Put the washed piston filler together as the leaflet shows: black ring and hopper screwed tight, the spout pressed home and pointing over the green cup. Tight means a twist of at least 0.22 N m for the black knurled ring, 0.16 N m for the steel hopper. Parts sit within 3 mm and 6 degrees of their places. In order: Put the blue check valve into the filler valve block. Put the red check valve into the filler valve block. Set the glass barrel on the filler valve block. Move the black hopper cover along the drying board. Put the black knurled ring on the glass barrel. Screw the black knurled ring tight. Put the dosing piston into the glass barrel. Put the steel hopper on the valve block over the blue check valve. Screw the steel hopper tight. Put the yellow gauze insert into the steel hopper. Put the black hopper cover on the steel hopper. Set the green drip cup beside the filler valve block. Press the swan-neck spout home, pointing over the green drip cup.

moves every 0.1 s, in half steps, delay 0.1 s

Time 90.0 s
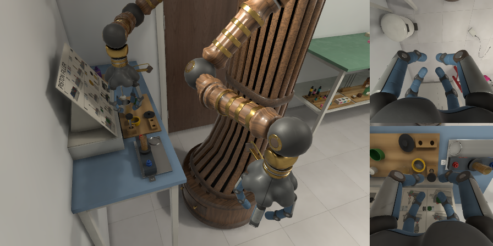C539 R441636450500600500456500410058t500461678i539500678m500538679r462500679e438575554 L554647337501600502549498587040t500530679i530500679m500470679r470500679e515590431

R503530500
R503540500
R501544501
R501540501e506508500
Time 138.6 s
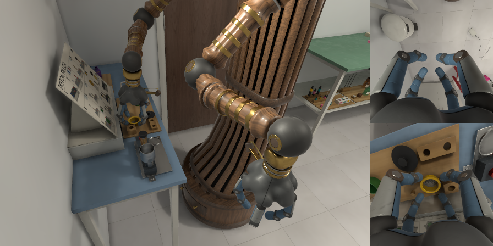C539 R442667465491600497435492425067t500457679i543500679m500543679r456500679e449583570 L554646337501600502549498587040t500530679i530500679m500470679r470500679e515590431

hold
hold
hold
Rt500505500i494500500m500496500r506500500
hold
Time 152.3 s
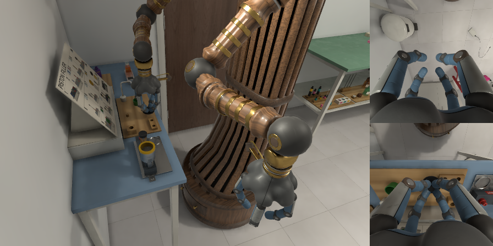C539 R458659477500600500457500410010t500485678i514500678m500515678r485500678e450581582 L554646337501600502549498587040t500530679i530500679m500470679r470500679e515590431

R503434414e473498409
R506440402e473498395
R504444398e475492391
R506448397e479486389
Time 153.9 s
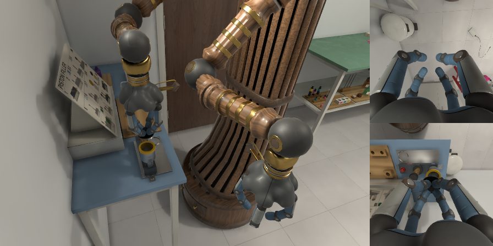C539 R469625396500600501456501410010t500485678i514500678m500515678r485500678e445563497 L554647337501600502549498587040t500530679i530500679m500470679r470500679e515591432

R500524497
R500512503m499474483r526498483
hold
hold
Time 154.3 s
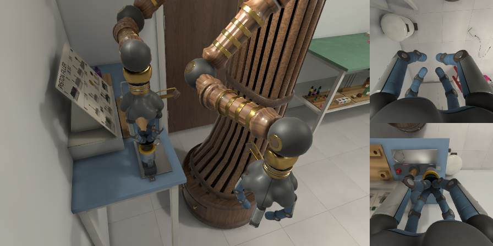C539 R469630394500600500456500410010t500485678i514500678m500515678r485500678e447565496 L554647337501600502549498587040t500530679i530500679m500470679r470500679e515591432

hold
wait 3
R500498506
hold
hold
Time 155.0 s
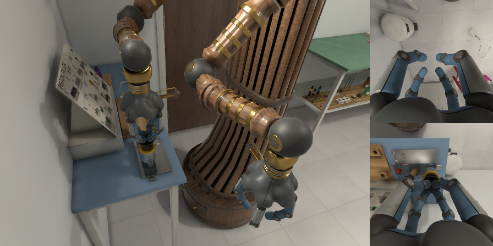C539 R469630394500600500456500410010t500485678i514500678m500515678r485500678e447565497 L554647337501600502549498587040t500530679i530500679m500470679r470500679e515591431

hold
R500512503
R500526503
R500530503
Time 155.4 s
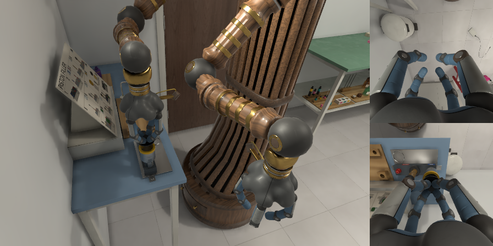C539 R469632395500600500456500410010t500485678i514500678m500515678r485500678e447565497 L554647337501600502549498587040t500530679i530500679m500470679r470500679e515590431

R500526503e504502499
R501522504
R501518504
hold
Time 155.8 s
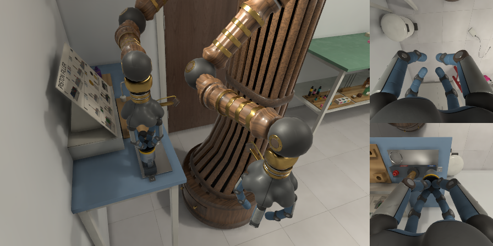C539 R469638395500600500456500410010t500485678i514500678m500515678r485500678e449567497 L554647337501600502549498587040t500530679i530500679m500470679r470500679e515590432

R500502503
Ri474500483r526497482
R500500503
Rt500514492i480500488m499480488r520498488
R500498503t500505497i493500496m500493496r507499496
R500496503t500499500i501500500m500501500r499500500
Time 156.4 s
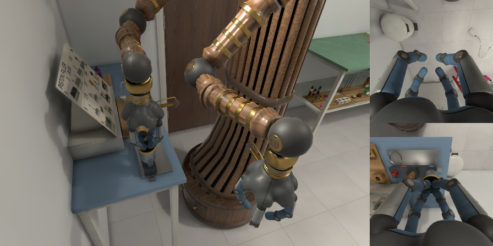C539 R469639395500600500456500410011t500485678i514500678m500515678r485500678e449567497 L554647337501600502549498587040t500530679i530500679m500470679r470500679e516590432

Rt500499500i501500500m500501500
Rt500498500i501500500m500501500r499500500
Rt500498499i502500499m500502499r498500499
R503494503t500494499i507500499m500506499r494500499
R503478503t500488500i514500500m500513500r487500500
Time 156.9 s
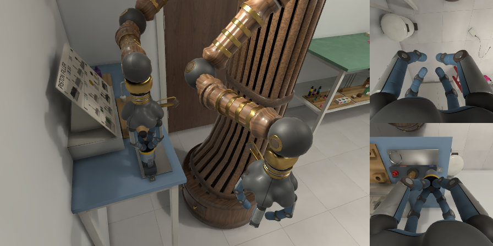C539 R469638395500600500456500410017t500481678i517500678m500518678r482500678e449567497 L554647337501600502549498587040t500530679i530500679m500470679r470500679e515590432

R500462506t500484501i519500501m500517501r482500501
R497458517500504500500t500485501i517500501m500517501r483500501
R492462535500508500500m500511501r489500501
R485474562500512500500e475508549
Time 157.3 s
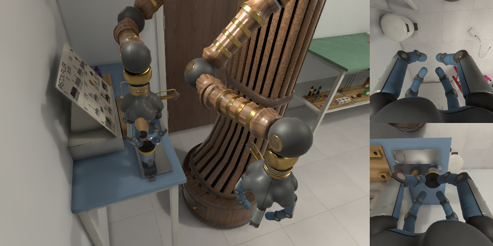C539 R468631397500600500454500411051t500464678i536500678m500535678r464500678e447566498 L554647337501600502549498587040t500530679i530500679m500470679r470500679e515590432

R475488589500520500500e475522575
R470502607501526499500t500499500e482538596
R470510618501532499500e493544607
R469516623503536500500e501546613
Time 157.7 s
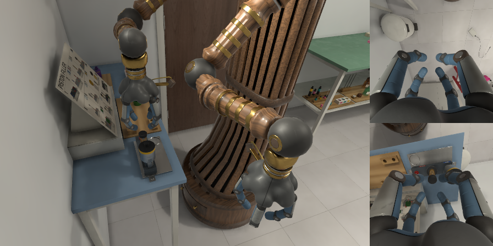C539 R463629417500600499440499420057t500462679i539500679m500538679r462500679e442571516 L554647337501600502549498587040t500530679i530500679m500470679r470500679e515590431

R469518623503536500500e510544613
R467520621503536500500e517540615
R469518620503536500500e495506616
R469518620501536499500e462458618
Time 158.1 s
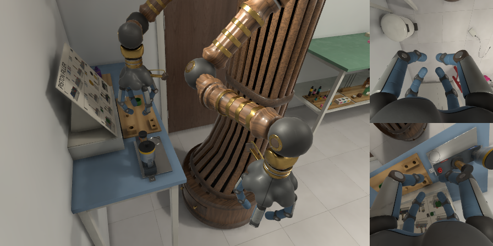C539 R456633440500600499423499437057t500461679i539500679m500538679r461500679e445582542 L554647337501600502549498587040t500530679i530500679m500470679r470500679e515590431

R466520623501536499500e464446621
R464520624504536499500e500474620
R469518623503536497500e529500616
R470518621501536499500e544506617
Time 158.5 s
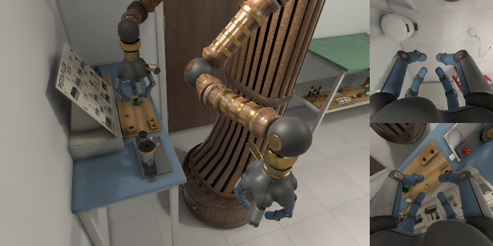C539 R449637466499600499408499460057t500461679i539500679m500538679r461500679e441575570 L554646337501600502549498587040t500530679i530500679m500470679r470500679e515590431

R469520620503534500500e549502611
R472520611503528500500e548496598
R473518599501522499500e544492586
R478520580501516499500e536490566
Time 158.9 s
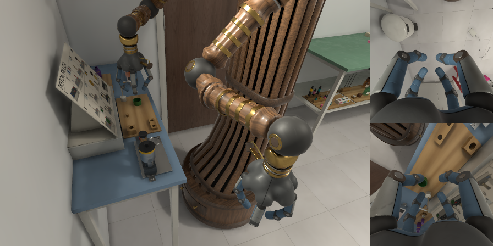C539 R442642495500600499401500486057t500461679i539500679m500538679r461500679e453576596 L554646338501600502549498587040t500530679i530500679m500470679r470500679e515590431

R485520562503510500500
R492520538
R497516520
R500508508
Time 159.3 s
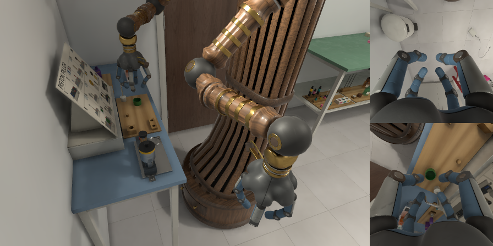C539 R439646506500600499400500493057t500461679i539500679m500538679r461500679e460574608 L554646338501600502549498587040t500530679i530500679m500470679r470500679e515590431

R501502501
hold
hold
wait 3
R503498497
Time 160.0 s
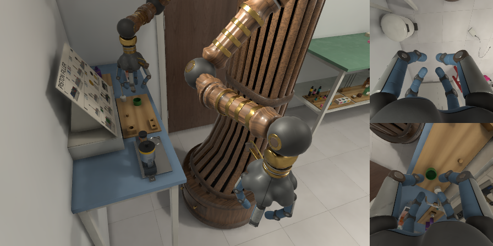C539 R438647507500600500400500493057t500461679i539500679m500538679r461500679e461574609 L554646337501600502549498587040t500530679i530500679m500470679r470500679e515590431

hold
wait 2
Rm500491501
Rm500485496
Rm500481492
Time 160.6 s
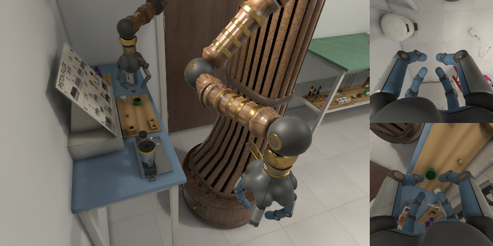C539 R438647507500600500400500493057t500461679i539500679m500537679r461500679e460574609 L554646337501600502549498587040t500530679i530500679m500470679r470500679e515590431

Rm500481491
Rm500482490
Rm500483489
Rm500483488
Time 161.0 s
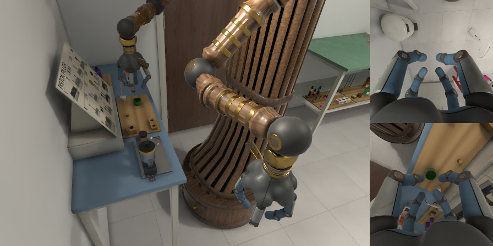C539 R438647507500600500400500493034t500461679i539500679m500515671r461500679e460574609 L554646337501600502549498587040t500530679i530500679m500470679r470500679e515590431

Rm500484487
Rm500485486
Rm500486485
Rm500487485
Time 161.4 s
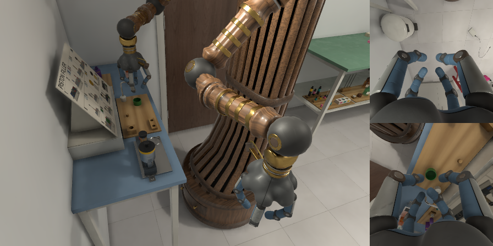C539 R438647507500600500400500493017t500461678i539500679m500497658r461500679e460574609 L554646337501600502549498587040t500530679i530500679m500470679r470500679e515590431

Rm500489484
R503502500m500496494
R503518500m500496494
R503536500m500496494
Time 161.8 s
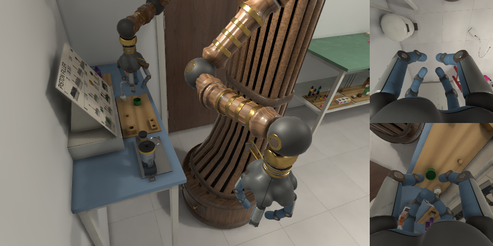C539 R438647507500600500400500493001t500461678i539500679m500482638r461500679e460574609 L554646337501600502549498587040t500530679i530500679m500470679r470500679e515590431

R504554499
R506564500m500496493
R503558500m500497493
R503544500m500497493
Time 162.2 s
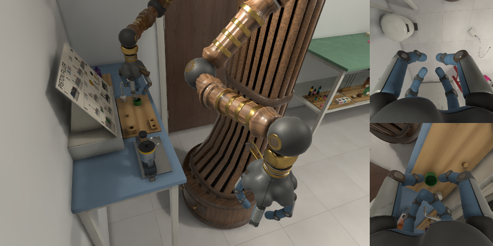C539 R439659507500600500400500493000t500461678i539500679m500478633r461500679e463578607 L554646337501600502549498587040t500530679i530500679m500470679r470500679e515590431

R501532501m500497493
R503524500m500497493
R503512500m500498494
Rm500499495
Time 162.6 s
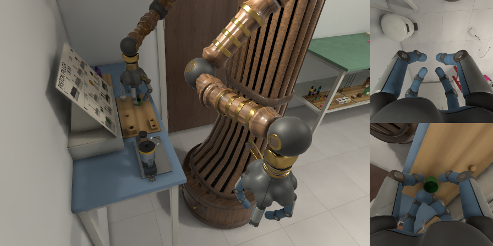C539 R439667507500600500400500493000t500461678i539500679m500475624r461500679e465580606 L554646337501600502549498587040t500530679i530500679m500470679r470500679e515590431

Rm500499496
Rm500500496
Ri497500501r503500501
Rm500500497
Rm500500497
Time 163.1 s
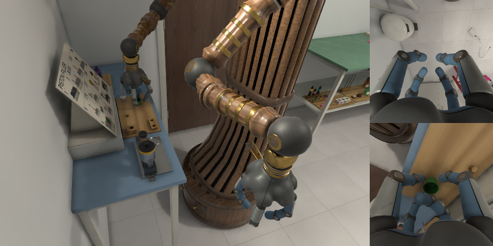C539 R439668507500600500400500493000t500461678i538500679m500474617r462500679e465580606 L554646337501600502549498587040t500530679i530500679m500470679r470500679e515590431

Ri497500500r503500500
Ri497500500m500500497r503500500
Ri497500500r503500500
Ri497500500r503500500
Ri497500500r503500500
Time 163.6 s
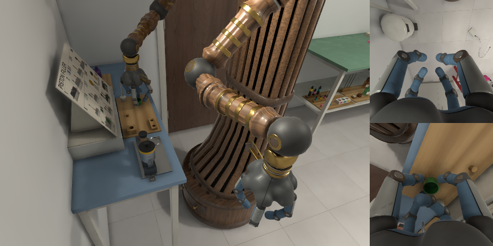C539 R439668507500600500400500493000t500461678i535500679m500474614r466500680e465580606 L554646337501600502549498587040t500530679i530500679m500470679r470500679e515590431

Ri497500500r503500500
Ri497500500r503500500
Ri497500500r503500500
Ri497500500r503500500
Ri497500500r503500500
R503496500r503501500
